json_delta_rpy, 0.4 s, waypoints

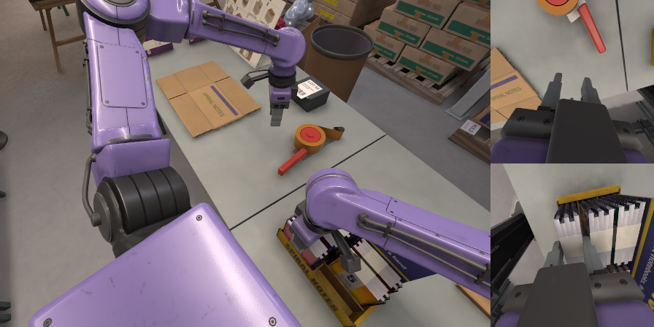R 310 98 149, 4 0 -100, 100 -8 4, 37. L 480 400 197, 0 0 -100, -64 -77 0, 37. Base. Head 52 55. Camera 95 57 681, 35 45 -82, 78 -62 0

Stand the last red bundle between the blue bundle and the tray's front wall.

{"right": {"position": {"x": -0.5, "y": 0.7, "z": 9.7}, "rotation": {"roll": 0.1, "pitch": 0.0, "yaw": 0.0}}, "left": {"position": {"x": 0.0, "y": -0.1, "z": 0.0}}}
